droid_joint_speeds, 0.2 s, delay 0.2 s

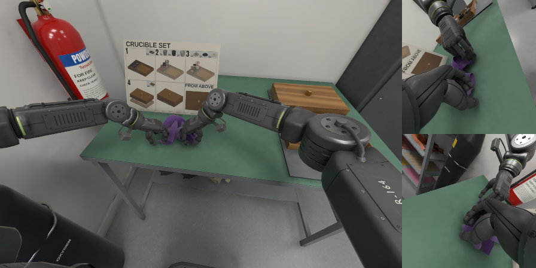R joints 85 5 -97 61 120 -58 -58, 530 108 16, 0 0 -100, -22 98 0, 22, tips 13 22 105, 20 57 105, 5 57 106, -8 34 56, -18 33 50. L joints 98 63 -114 102 108 -38 -29, 515 236 13, 0 0 -100, -55 84 0, 23, tips 12 -21 105, 19 -57 105, 5 -57 105, -9 -33 55, -18 -33 50. Torso joints 607. Base. Camera 133 14 478, 69 10 -72, 15 -99 0

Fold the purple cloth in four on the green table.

[0.00, -0.01, 0.00, -0.01, 0.00, 0.00, 0.00, 0.88, 0.000, 0.012, 0.000, 0.000, -0.018, 0.000, 0.000, -0.014, 0.000, 0.000, 0.000, 0.000, 0.000, 0.000, 0.000, 0.00, 0.01, 0.00, 0.00, 0.00, 0.00, -0.01, 0.86, 0.000, -0.012, 0.000, -0.003, 0.012, 0.000, 0.000, 0.012, -0.001, 0.000, 0.000, 0.000, 0.000, 0.000, 0.000, 0.000, 0.000, 0.000, 0.00]
